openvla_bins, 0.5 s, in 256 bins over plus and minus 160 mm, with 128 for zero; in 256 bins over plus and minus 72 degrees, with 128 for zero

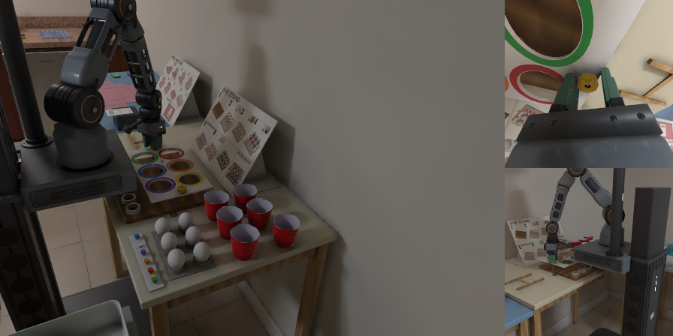R -383 -90 1391, -6 87 49, -86 -29 41, 37. Base. Camera 705, 6 -87 -49

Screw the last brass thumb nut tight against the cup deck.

128 128 128 134 41 79 101 128 128 128
